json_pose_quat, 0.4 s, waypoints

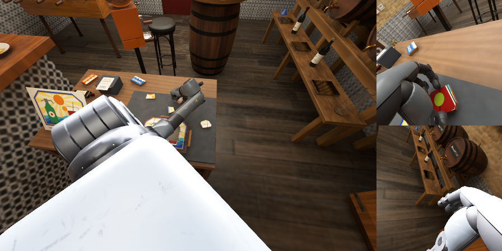R 560 -232 1346, 0 0 -100, 100 0 0, 96, tips 17 -13 122, 29 106 123, 6 107 125, -18 107 121. L 480 544 840, 2 3 -100, 9 -100 -3, 26, tips 17 -17 108, 27 -75 109, 6 -44 72, -13 -40 64. Base. Head 47 57. Camera 97 51 1513, 37 40 -84, 73 -68 0
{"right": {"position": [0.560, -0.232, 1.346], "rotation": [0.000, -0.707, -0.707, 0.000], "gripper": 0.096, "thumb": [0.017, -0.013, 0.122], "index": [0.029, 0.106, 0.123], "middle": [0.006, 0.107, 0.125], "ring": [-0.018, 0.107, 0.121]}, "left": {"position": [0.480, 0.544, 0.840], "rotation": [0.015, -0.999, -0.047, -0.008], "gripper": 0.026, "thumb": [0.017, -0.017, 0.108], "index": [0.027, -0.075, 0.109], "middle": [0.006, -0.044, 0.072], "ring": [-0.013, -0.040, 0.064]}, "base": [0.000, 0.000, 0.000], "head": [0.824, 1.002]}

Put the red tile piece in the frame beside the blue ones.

{"left": {"position": [0.477, 0.541, 0.862], "rotation": [0.015, -1.000, -0.017, -0.008], "gripper": 0.011, "thumb": [0.018, -0.024, 0.107], "index": [0.027, -0.068, 0.107], "middle": [0.006, -0.044, 0.068], "ring": [-0.013, -0.040, 0.060]}, "head": [0.823, 1.002]}
